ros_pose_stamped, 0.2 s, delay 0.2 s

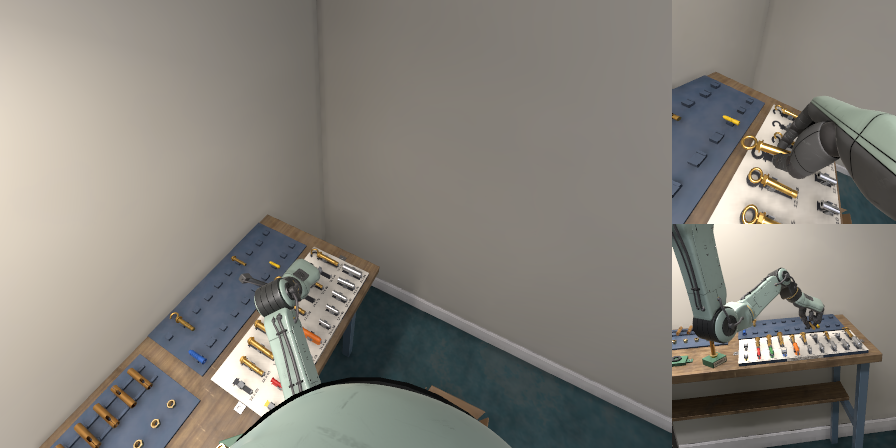R 531 265 80, 11 22 -97, 96 -29 4, 0, tips 19 42 148, 22 69 150, 8 54 76, -13 52 67. Base. Camera 105 21 910, 63 18 -76, 27 -96 0
pose: {position: {x: 0.5307, y: 0.2650, z: 0.0803}, orientation: {x: -0.796, y: -0.593, z: -0.110, w: 0.054}}
gripper: {position: 0.0003}
thumb: {thumb_x: 0.0189, thumb_y: 0.0419, thumb_z: 0.1483}
index: {index_x: 0.0215, index_y: 0.0687, index_z: 0.1505}
middle: {middle_x: 0.0083, middle_y: 0.0538, middle_z: 0.0757}
ring: {ring_x: -0.0133, ring_y: 0.0516, ring_z: 0.0674}
base: {forward: 0.0000, left: 0.0000, turn_left: 0.000}

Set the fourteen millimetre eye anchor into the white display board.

pose: {position: {x: 0.5377, y: 0.2435, z: 0.0608}, orientation: {x: -0.797, y: -0.592, z: -0.112, w: 0.051}}
gripper: {position: 0.0000}
thumb: {thumb_x: 0.0212, thumb_y: 0.0558, thumb_z: 0.1441}
index: {index_x: 0.0242, index_y: 0.0542, index_z: 0.1449}
ring: {ring_x: -0.0133, ring_y: 0.0510, ring_z: 0.0679}
